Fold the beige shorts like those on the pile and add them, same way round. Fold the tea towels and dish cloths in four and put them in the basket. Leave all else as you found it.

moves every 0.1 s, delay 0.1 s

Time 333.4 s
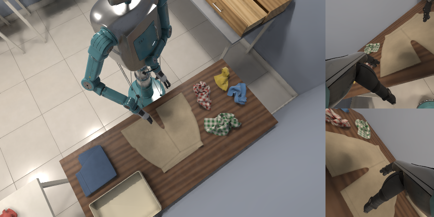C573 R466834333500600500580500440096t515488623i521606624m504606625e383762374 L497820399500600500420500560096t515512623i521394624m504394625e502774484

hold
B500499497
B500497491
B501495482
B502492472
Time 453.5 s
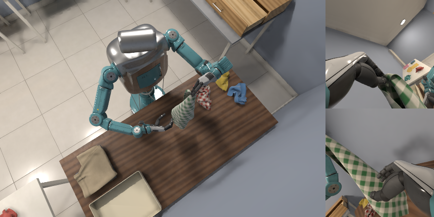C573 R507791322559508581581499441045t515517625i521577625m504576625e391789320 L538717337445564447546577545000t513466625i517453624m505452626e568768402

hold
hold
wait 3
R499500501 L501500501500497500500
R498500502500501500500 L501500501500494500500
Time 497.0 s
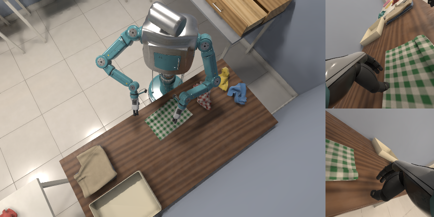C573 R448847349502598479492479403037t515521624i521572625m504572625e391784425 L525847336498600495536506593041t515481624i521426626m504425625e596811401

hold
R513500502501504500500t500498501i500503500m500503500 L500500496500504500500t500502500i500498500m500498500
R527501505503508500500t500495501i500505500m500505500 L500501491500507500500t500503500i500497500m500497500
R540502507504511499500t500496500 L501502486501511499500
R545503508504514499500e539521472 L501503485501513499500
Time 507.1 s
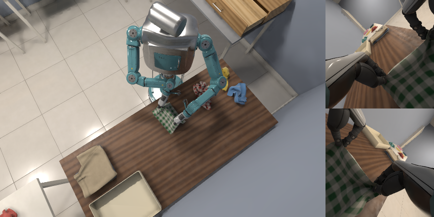C573 R498837357493599490443488418001t515534625i521550625m505550625e445799400 L526837325491599492577512563000t515467625i521454624m507453625e602799392

hold
hold
R500500500500500500500
hold
hold
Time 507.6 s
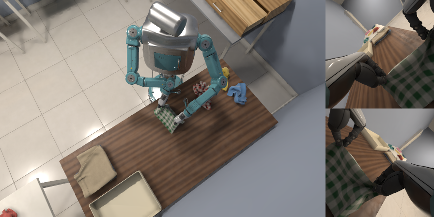C573 R498835356492599489445486418001t515534625i521550626m505550625e444794398 L526835325489599492576513563000t515467625i521454624m507453625e603799392

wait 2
R497493499499498500500 L500492499499498501500
R494485496498496501500 L498484498497496502500
R491478492496494502500 L497478497496495503500
R489475490495493502500e484483493 L496475497496494504500
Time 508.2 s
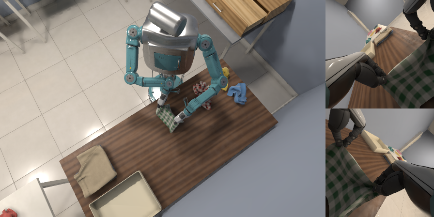C573 R496831355491599486448484416001t515534625i521550626m505550625e442793397 L525831324488599489574517566000t515467625i521454624m507452625e603799392

R488474488495492502500 L496474496496493504500
R487475488495492503500 L495474496496493504500
R487477487495492503500 L494477496496493504500
R487479486495492502500 L493479496495493503500
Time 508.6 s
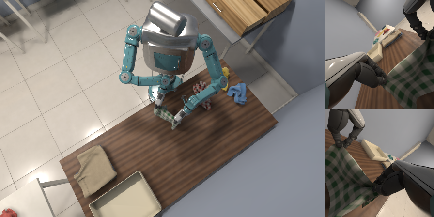C573 R491820350490597478459475412001t515534625i521550626m505550625e435786394 L523820322483597482566525571000t515467625i521454624m507452625e603798391

R486480484495491501500 L492480495495491503500
R485481483495489501500 L492481495495490503500
R484482482495489501500 L492482495496490503500
R484483481495489501500e473484505 L492484495496489502500
